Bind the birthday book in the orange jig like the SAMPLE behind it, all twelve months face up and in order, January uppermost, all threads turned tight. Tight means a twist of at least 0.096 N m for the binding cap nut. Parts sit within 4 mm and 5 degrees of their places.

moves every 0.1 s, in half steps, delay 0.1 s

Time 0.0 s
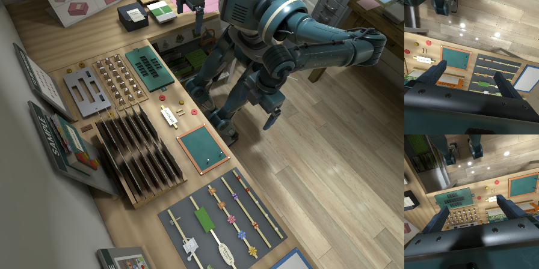C560 R502653448500600501555501417110e468610513 L556662359500600500555500416110e625616388

hold
B501501500
B502504500
B504508500
B506511500
B508515500
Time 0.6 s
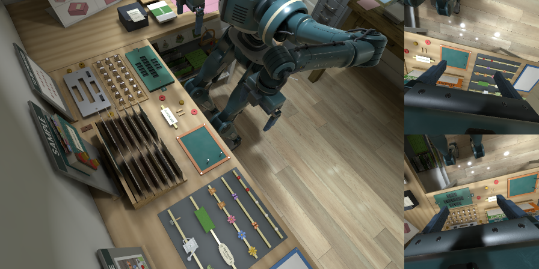C560 R502653447500600501555501417110e468610511 L556662357500600500555500416110e625616386

B510519500
B512522501
B514525501
B516528500
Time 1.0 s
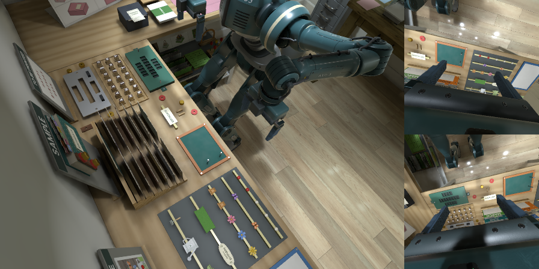C560 R503653438500600501555501417110e469610502 L557662348500600500555500416110e626616377

B517530500
B518532501
B519534501
B520536500
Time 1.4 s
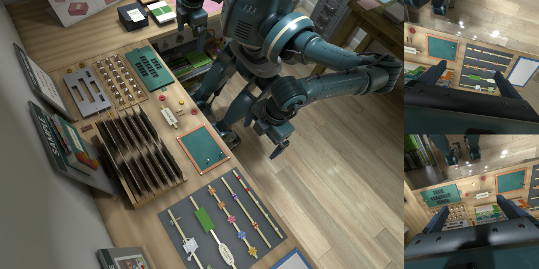C560 R504653423500600501555501417110e470610487 L558662333500600500555500417110e627616362

B520537500
B521538501
B521539501
B521538501
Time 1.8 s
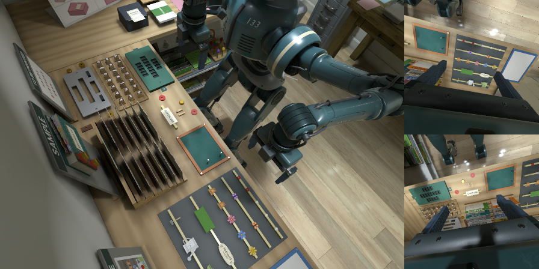C560 R505653404500600501555501417110e471610469 L560662315500600500555500417110e629616344

B521538500
B521538500
B519536500
B519534501
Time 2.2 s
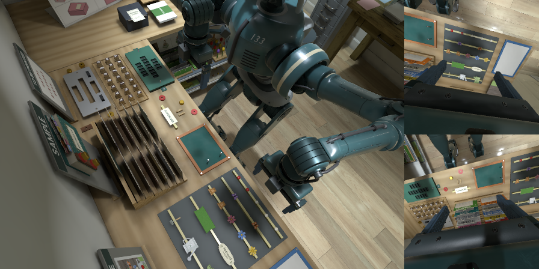C560 R507653385500600501555501417110e473610449 L562662295500600500555500417110e630616325

B518532501
B517531501
B515529500
B514526500
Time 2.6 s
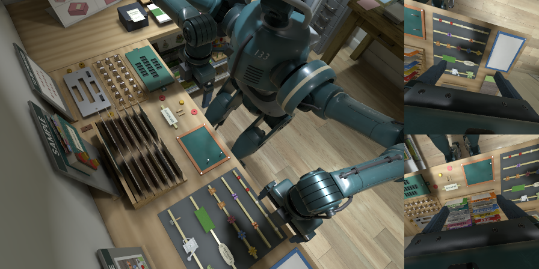C560 R508653368500600501556501417110e474610433 L563662279500600500555500417110e632616308

B513522500
B511519501
B509516500
B507512500
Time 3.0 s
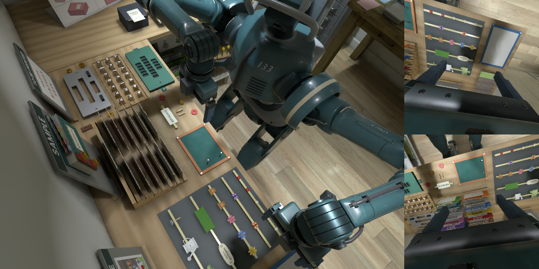C560 R509653356500600501556501417110e475610421 L565662267500600500556500417110e633616297

B504509500
B502505500
hold
hold
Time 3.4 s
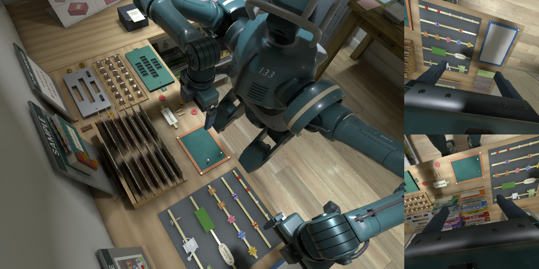C560 R510653352500600501556501417110e476610416 L565662263500600500555500417110e634616292

E499500
E486503
E459508
E428515
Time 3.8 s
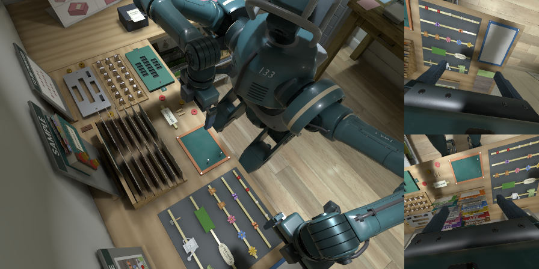C560 R510653352500600501556501417110e476610416 L565662263500600500555500417110e634616292

E406519
E404520
E423516
hold
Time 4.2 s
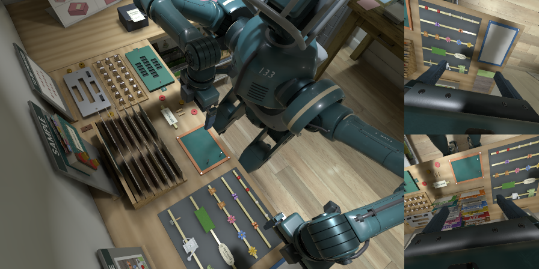C560 R510653352500600501556501417110e476610416 L565662263500600500555500417110e634616292

hold
hold
hold
hold
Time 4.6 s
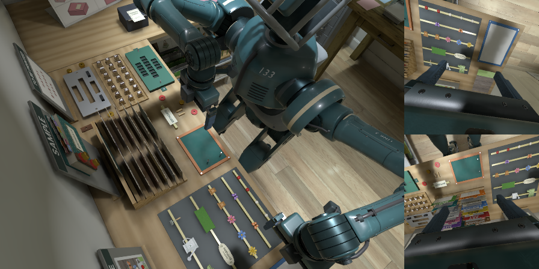C560 R510653352500600501556501417110e476610416 L565662263500600500555500417110e634616292

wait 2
R498500499
R490500497497508496500
R472500496495522493500e479524514
R446504494491538486500e464544524
R421510494489554478500e453562536
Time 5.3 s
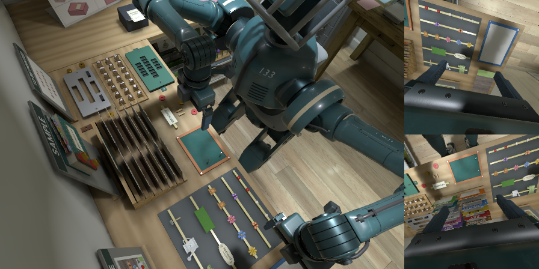C560 R507653351502600499549498413110e474612418 L565662263500600500555500417110e634616292

R398518500489568474500e448576549
R378532512492580473500e450588559
R364548525497588471500e457596568
R356564543503594470500e466596572
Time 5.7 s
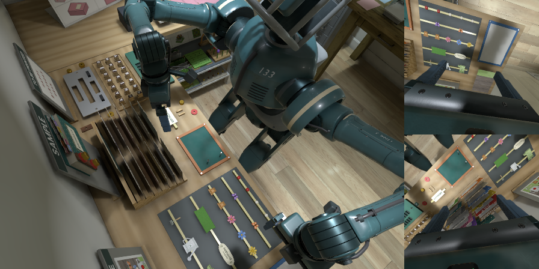C560 R486657351517598486501486401110e463628427 L565662263500600500555500417110e634616292

R362574558506592472500e477590576
R381576565510582478500e487576575
R400570567510570481500e496560566
R428554557509554487500e501542553
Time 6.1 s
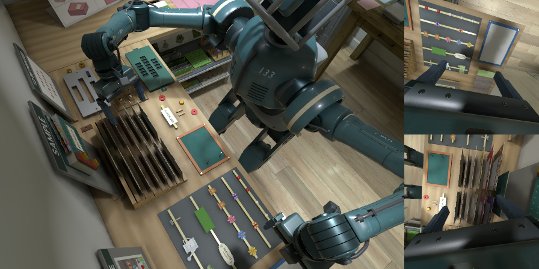C560 R457672363524594476436497424110e458648444 L565662263500600500555500417110e634616292

R456538540508534493500e503528533
R481518519504516497500
hold
hold
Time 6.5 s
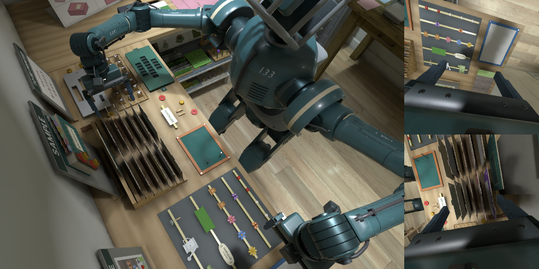C560 R446681372523594474417506445110e458654452 L565662263500600500555500417110e634616292

hold
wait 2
R501500498
hold
hold
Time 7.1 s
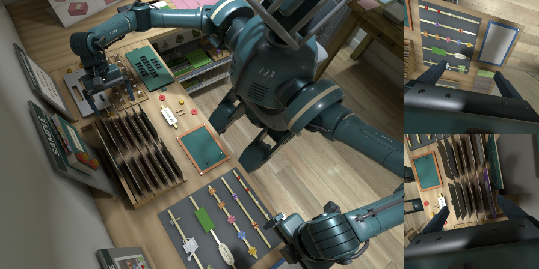C560 R446681371523594474417505445110e458654451 L565662263500600500555500417110e634616292

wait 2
L503504499
L508510498502500501500
L511518497
L514524496501500503500
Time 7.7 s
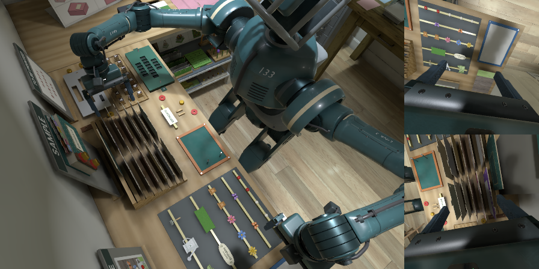C560 R446681371523594474417505445110e458654451 L566663263500600500555500417110e634617292

L514530499502500505500e522534498
L513538500503500506500
L508544502504502505500
L501552507504506505500
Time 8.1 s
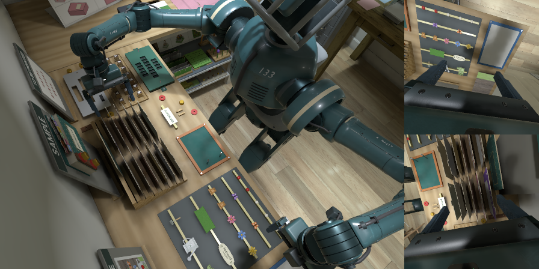C560 R446681371523594474417505445110e458654451 L569670262497600502555503417110e639625291

L491556513503510506500e507564488
L480558521504514509500e501578485
L467560528504516509500e492578482
L451556537502522508500
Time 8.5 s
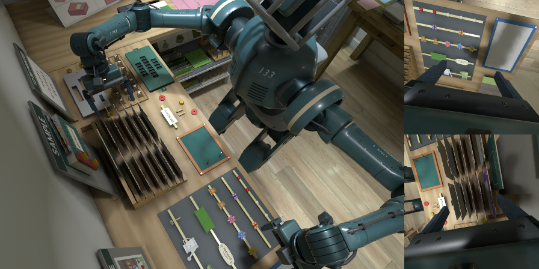C560 R446681371523594474417505445110e458654451 L567682265492599506549509413110e641639289

Re498500499 L435550545500526509500e464572478
L421544553498530512500e451564478
L410532563495536513500e442560478
L405522571491540513500e430556478
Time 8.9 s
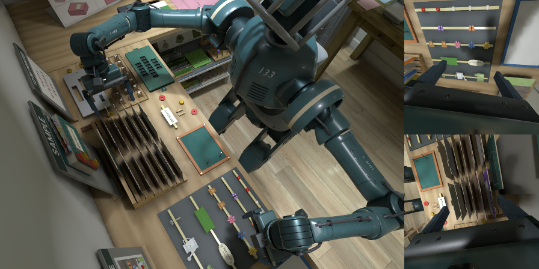C560 R446681371523594474417505445110e458654451 L553693274486599508531512406110e633655284

L401508578485542515500e416542480
L403498584482544513500e408524480
L406490590479544514500e402510484
L411482593475546514500e395500489
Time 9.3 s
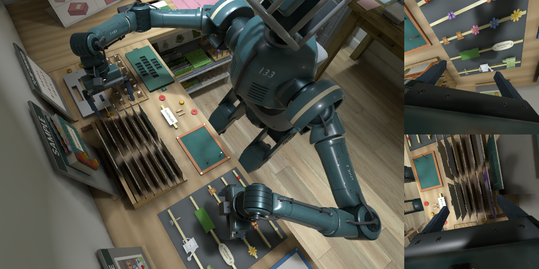C560 R446681371523594474417505445110e458654451 L532696291478598504499504400110e615664279

L422478594471546512500e395488493
L433476591467544512500e395476500
L443476590464542512500e399468507
L455476583462540511500e405460512
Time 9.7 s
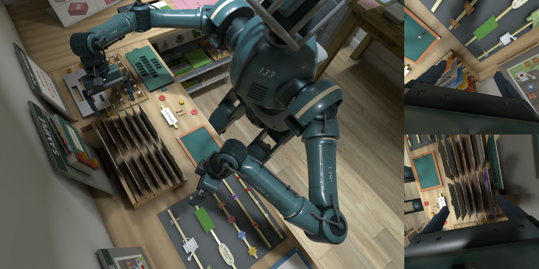C560 R446681371523594474417505445110e458654451 L514691311469595491466480408110e591662278

L465478574463536510500e410454520
L471480566463532510500e421450521
L480482558465530511500e432448525
L486484547469526511500e445454527
